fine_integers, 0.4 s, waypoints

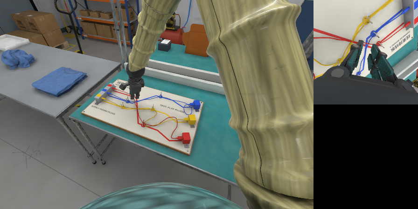R 774 19 110, 33 12 -94, 94 9 34, 24. Camera 130 -13 660, 69 -11 -71, -16 -99 0
77403,1926,11018,19617,21861,4671,2353

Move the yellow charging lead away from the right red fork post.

64733,-7350,8296,14657,26492,1762,2354
